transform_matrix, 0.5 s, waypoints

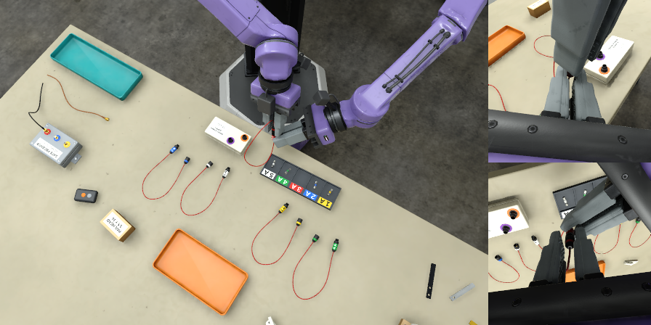R 546 -45 149, 34 -3 -94, 55 82 17, 16. L 559 -34 114, 14 -92 -38, -94 0 -34, 9. Camera 931 -84 955, -35 -4 -93, 4 100 -6
right matrix: -0.765 0.549 0.337 0.546 0.574 0.818 -0.029 -0.045 -0.292 0.172 -0.941 0.149; gripper: 0.016
left matrix: -0.315 -0.939 0.136 0.559 -0.400 0.001 -0.916 -0.034 0.861 -0.343 -0.376 0.114; gripper: 0.009

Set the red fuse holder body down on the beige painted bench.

right matrix: -0.778 -0.529 0.338 0.546 -0.571 0.821 -0.029 -0.045 -0.262 -0.215 -0.941 0.150
left matrix: -0.315 -0.940 0.135 0.560 -0.400 0.002 -0.917 -0.034 0.861 -0.342 -0.376 0.113; gripper: 0.000
